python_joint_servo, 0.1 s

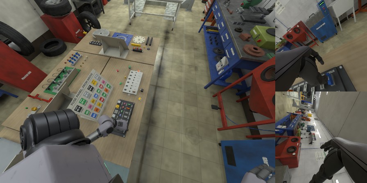R joints -11 52 135 154 46 -163, 509 -375 1269, 72 -62 -30, 67 53 52, 96, tips 15 -12 123, 26 105 124, 5 106 125, -16 106 122, -40 102 103. L joints -47 3 127 32 -54 -54, 172 205 923, 0 0 -100, -72 69 0, 21, tips 15 -21 124, 23 -71 125, 5 -43 74, -11 -40 66, -27 -38 60. Torso joints 667. Base. Camera 201 51 1763, 31 38 -87, 78 -63 0
right.servo_j([-0.199, 0.900, 2.351, 2.692, 0.805, -2.845])
right.gripper.move(0.096)
right.move_thumb(0.015, -0.012, 0.123)
right.move_index(0.026, 0.105, 0.124)
right.move_middle(0.005, 0.106, 0.125)
right.move_ring(-0.016, 0.106, 0.122)
right.move_little(-0.040, 0.102, 0.103)
left.servo_j([-0.815, 0.057, 2.211, 0.556, -0.948, -0.935])
left.gripper.move(0.021)
left.move_thumb(0.015, -0.021, 0.124)
left.move_index(0.023, -0.071, 0.125)
left.move_middle(0.005, -0.043, 0.074)
left.move_ring(-0.011, -0.040, 0.066)
left.move_little(-0.027, -0.038, 0.060)
torso.move(0.667)
base.move(0.000, 0.000, 0.000)

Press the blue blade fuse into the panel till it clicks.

left.servo_j([-0.813, 0.056, 2.201, 0.559, -0.942, -0.941])
left.gripper.move(0.020)
left.move_thumb(0.015, -0.022, 0.124)
left.move_index(0.022, -0.072, 0.125)
left.move_ring(-0.011, -0.040, 0.065)
left.move_little(-0.027, -0.038, 0.059)
